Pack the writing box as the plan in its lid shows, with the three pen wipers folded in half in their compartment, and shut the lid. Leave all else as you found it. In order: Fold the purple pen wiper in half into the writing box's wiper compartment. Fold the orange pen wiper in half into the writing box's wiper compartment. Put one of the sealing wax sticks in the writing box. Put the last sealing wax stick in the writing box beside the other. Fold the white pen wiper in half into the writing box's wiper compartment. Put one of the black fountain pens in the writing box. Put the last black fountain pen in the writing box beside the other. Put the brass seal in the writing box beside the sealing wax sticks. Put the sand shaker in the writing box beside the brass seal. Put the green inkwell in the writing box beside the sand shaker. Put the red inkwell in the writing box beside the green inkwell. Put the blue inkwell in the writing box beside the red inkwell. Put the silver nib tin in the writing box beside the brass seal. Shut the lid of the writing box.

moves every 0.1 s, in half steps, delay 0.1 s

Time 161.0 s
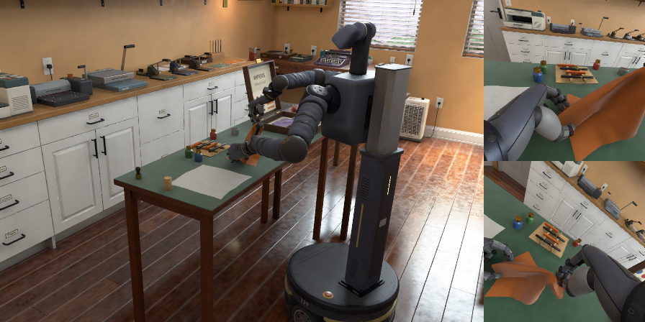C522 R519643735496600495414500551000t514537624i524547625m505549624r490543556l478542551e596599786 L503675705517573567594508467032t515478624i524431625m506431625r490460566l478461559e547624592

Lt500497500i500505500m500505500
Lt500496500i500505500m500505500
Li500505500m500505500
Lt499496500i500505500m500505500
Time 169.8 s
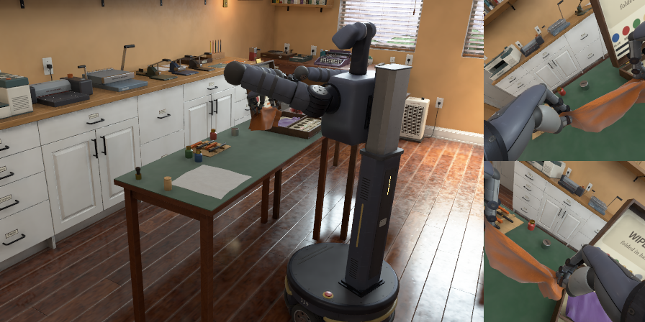C522 R545642803484598486412493547000t514537624i524547625m505549624r490543556l478542551e652606819 L520634764503599517582507444000t516463625i524452625m506453626r490457556l478458551e495576673

R481520469473502511500 L486458479513498487500
R481518469473502511500m499488493 L488460480513498487500
R479516468472502513500 L488462483514498486500
R478516467470502515500 L490464484514498486500
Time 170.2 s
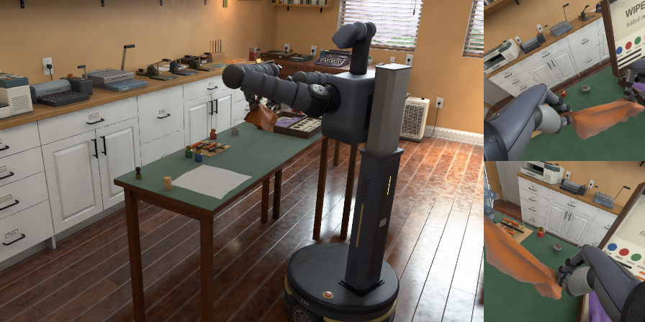C522 R540646796476591467413495549000t514537624i524547625m506549624r490543556l478542551e652613818 L518626760511596527584505446000t516463625i524452625m506453626r490457556l478458551e494578661

R479516465469502513500 L490464484517498485500
R479514465470502512500 L490464484517498485500
R481512467473502511500 L490468487514498486500e506508454
R483510471477502510500 L493472489513498487500
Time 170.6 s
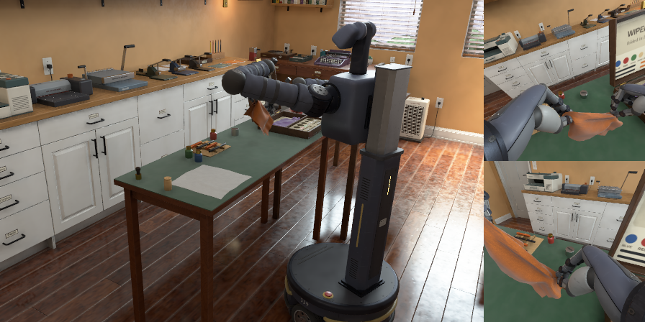C522 R535648788468579448414498551000t515537624i524547625m507549624r490543556l478542551e651620816 L516618757521590537585502447000t516463625i524452625m506453625r490457556l478458551e495580650

R488508480484502507500 L497480495510500490500
R493504487489500504500 L498488496507500495500m498514491
hold
R500504500499500502500 L498496499501500498500
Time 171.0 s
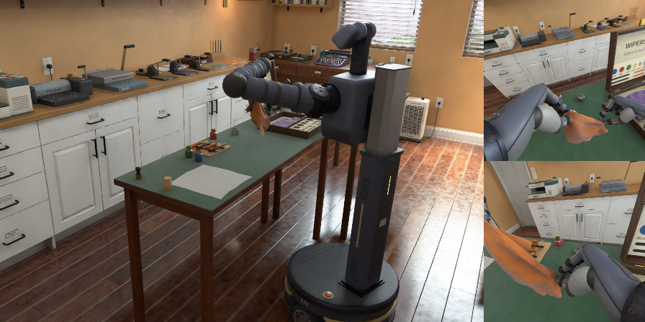C522 R532648783464571440414500552000t515537624i524547625m507549624r490543556l478542551e650624815 L516615756525587543585501448000t516463625i524452625m506453625r490457556l478458551e496582647

hold
R502502501
hold
hold
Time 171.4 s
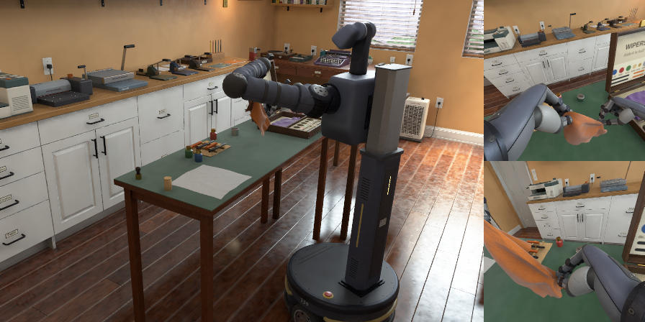C522 R532649783463571440415499552000t515537624i524547625m507549624r490543556l478542551e650624815 L516615756526587543585500448000t516463625i524452625m506453625r490457556l478458551e496582647

Rt504527488i495487494m498490494
Rt502518494i497495497m499496497r500499504l501498502
R502502501500500500500t501503499i500506500m500506500r500496505l501498507
R502502504498500499500t501499500i501509501m500508501r500498508l500499505
